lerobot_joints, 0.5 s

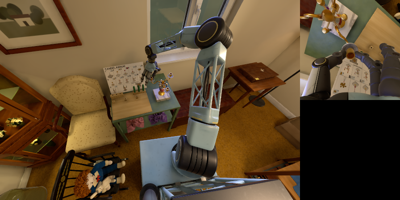R joints 23 51 46 90 -40 58 -91, 786 81 1026, -3 1 -100, -58 81 2, 20, tips 0 -22 175, 30 95 176, 0 22 177, -30 94 176. Torso joints 600. Base. Head -7 54. Camera 12 194 1741, 58 -7 -81, -13 -99 0
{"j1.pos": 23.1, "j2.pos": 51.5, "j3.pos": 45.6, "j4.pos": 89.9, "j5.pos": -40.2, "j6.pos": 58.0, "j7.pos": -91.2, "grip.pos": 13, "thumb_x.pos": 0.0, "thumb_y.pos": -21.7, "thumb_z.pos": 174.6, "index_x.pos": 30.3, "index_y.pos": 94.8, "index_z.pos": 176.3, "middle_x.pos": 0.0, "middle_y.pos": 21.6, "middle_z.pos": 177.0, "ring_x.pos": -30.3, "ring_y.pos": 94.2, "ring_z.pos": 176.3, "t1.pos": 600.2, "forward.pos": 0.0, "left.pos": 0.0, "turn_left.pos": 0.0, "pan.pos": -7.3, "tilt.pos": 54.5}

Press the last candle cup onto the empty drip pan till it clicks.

{"j1.pos": 23.0, "j2.pos": 51.6, "j3.pos": 45.5, "j4.pos": 89.9, "j5.pos": -40.3, "j6.pos": 58.0, "j7.pos": -91.2, "grip.pos": 18, "thumb_x.pos": 0.0, "thumb_y.pos": -27.2, "thumb_z.pos": 174.8, "index_x.pos": 30.3, "index_y.pos": 94.7, "index_z.pos": 176.4, "middle_x.pos": 0.0, "middle_y.pos": 25.6, "middle_z.pos": 177.7, "ring_x.pos": -30.3, "ring_y.pos": 94.1, "ring_z.pos": 176.3, "t1.pos": 600.1, "forward.pos": 0.0, "left.pos": 0.0, "turn_left.pos": 0.0, "pan.pos": -7.3, "tilt.pos": 54.5}
